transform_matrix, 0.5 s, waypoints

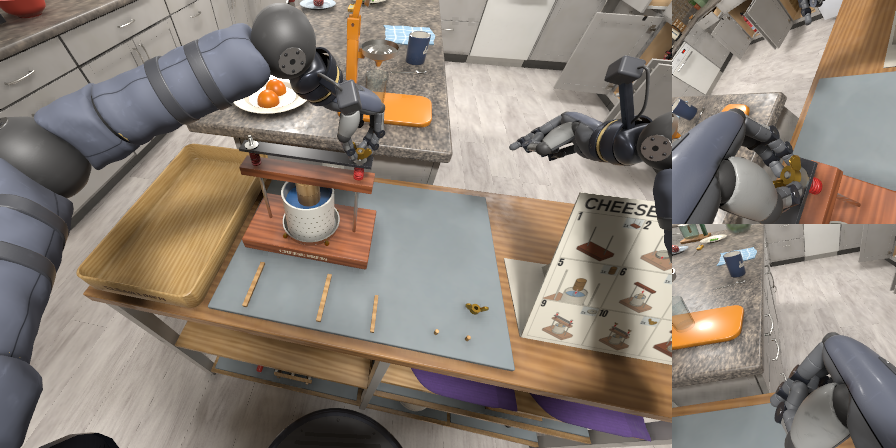R 598 -321 269, 36 59 -72, 85 -52 0, 0, tips 21 44 80, 17 47 124, 6 43 75, -10 40 66, -22 39 60. L 554 -23 285, 6 -3 -100, -59 81 -6, 13, tips 17 -32 124, 24 -61 125, 6 -59 125, -10 -43 56, -22 -42 51. Base. Head 2 51. Camera 127 3 599, 63 2 -77, 4 -100 0
right matrix: 0.374 0.854 0.362 0.598 0.614 -0.520 0.594 -0.321 0.695 0.000 -0.719 0.269; gripper: 0.000; thumb: 0.021 0.044 0.080; index: 0.017 0.047 0.124; middle: 0.006 0.043 0.075; ring: -0.010 0.040 0.066; little: -0.022 0.039 0.060
left matrix: -0.806 -0.590 0.056 0.554 -0.592 0.805 -0.030 -0.023 -0.027 -0.057 -0.998 0.285; gripper: 0.013; thumb: 0.017 -0.032 0.124; index: 0.024 -0.061 0.125; middle: 0.006 -0.059 0.125; ring: -0.010 -0.043 0.056; little: -0.022 -0.042 0.051
base: 0.000 0.000 0.000
head: 0.038 0.884

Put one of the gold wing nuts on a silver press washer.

right matrix: 0.374 0.854 0.362 0.598 0.613 -0.520 0.594 -0.321 0.696 0.000 -0.718 0.269; index: 0.017 0.048 0.125
left matrix: -0.806 -0.589 0.055 0.554 -0.591 0.806 -0.030 -0.023 -0.027 -0.057 -0.998 0.284; gripper: 0.043; thumb: 0.016 -0.019 0.124; index: 0.024 -0.075 0.125; middle: 0.007 -0.076 0.125; ring: -0.010 -0.041 0.060; little: -0.022 -0.040 0.055
head: 0.039 0.883
